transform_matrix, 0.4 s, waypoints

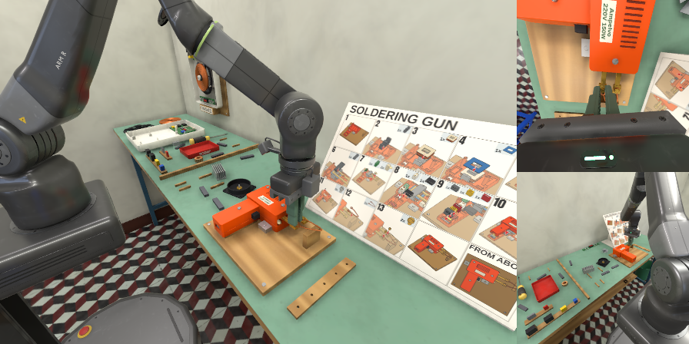R 480 -380 69, 0 0 -100, 99 17 0, 8. Base. Camera 179 -667 402, 52 72 -47, 79 -61 -5
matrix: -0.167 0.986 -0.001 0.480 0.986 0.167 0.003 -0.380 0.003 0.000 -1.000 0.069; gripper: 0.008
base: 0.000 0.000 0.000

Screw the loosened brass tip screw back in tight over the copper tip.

matrix: -0.670 0.742 0.001 0.479 0.742 0.670 0.005 -0.380 0.003 0.004 -1.000 0.068; gripper: 0.000
